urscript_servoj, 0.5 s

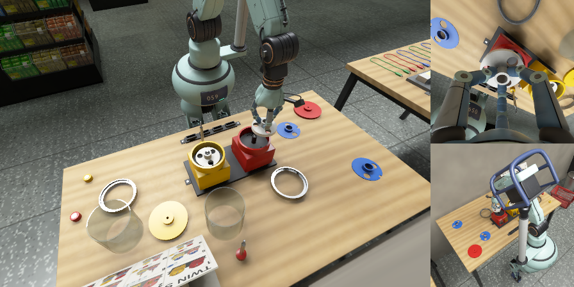R joints -3 21 109 0 43 89, 455 29 214, 1 1 -100, 7 -100 -1, 21, tips 0 -19 145, 16 9 146, -17 9 145. Torso joints 291. Base. Camera 877 -322 718, -61 24 -76, 39 92 -3
servoj([-0.0608, 0.3698, 1.8958, -0.0025, 0.7466, 1.5597])
rq_move(217)
set_thumb([0.000, -0.019, 0.145])
set_index([0.016, 0.009, 0.146])
set_middle([-0.017, 0.009, 0.145])
set_torso([0.291])
set_base([0.000, 0.000, 0.0000])

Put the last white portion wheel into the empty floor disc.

servoj([-0.0109, 0.3870, 1.9592, 0.0011, 0.6782, 1.4595])
rq_move(243)
set_thumb([0.000, -0.005, 0.139])
set_index([-0.001, -0.001, 0.136])
set_middle([0.001, 0.000, 0.136])
set_base([0.000, 0.000, 0.0001])
